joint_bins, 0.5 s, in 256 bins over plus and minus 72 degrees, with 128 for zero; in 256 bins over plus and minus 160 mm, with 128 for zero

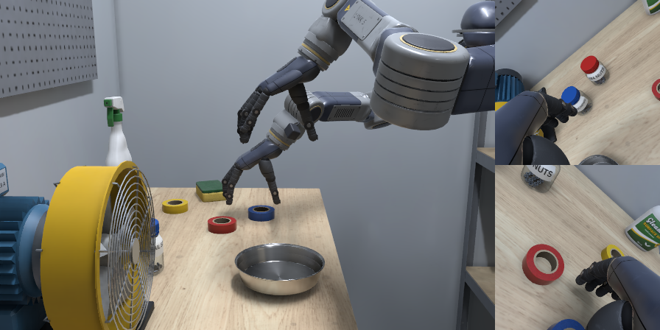R joints 47 65 -86 93 38 -69 48, 571 -187 52, 0 0 -100, 100 1 0, 92, tips 14 -7 124, 22 99 125, 4 100 125, -13 100 122, -28 98 106. L joints 21 91 -71 98 57 -97 69, 511 38 238, 0 0 -100, -100 0 0, 96, tips 15 12 123, 21 -106 124, 4 -106 125, -13 -107 122, -28 -104 102. Torso joints 633. Camera 511 935 396, 6 -97 -23, -100 -6 -1

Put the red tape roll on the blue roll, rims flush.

101 133 134 101 130 132 131 246 128 128 128 128 128 128 128 128 128 128 128 128 128 129 127 128 128 128 128 128 128 128 255 128 128 128 128 128 128 128 128 128 128 128 128 128 128 128 129
